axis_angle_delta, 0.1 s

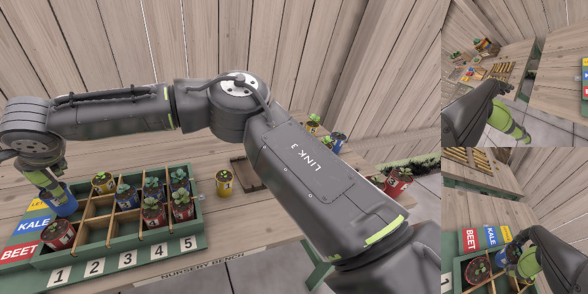R 507 181 944, 0 1 -100, 82 57 0, 44, tips 15 17 125, 21 78 126, 4 76 127, -10 40 66, -22 39 60. L 351 461 1038, 1 -1 -100, -82 -58 0, 96, tips 15 12 123, 21 -106 124, 4 -106 125, -13 -107 122, -28 -104 102. Base. Head -25 38. Camera 100 -33 1286, 72 -33 -61, -42 -91 0

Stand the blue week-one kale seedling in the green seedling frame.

right position: -0.1 -0.1 0.1; gripper: 2.9; thumb: 0.0 0.6 -0.1; index: 0.0 -0.2 0.0; middle: 0.0 -0.3 -0.1; ring: 0.0 0.0 0.0; little: 0.1 0.0 0.0
left position: 0.0 0.0 0.0; rotation: 0.54 -0.84 -0.08 0.1
base: 0.0 0.0 0.0
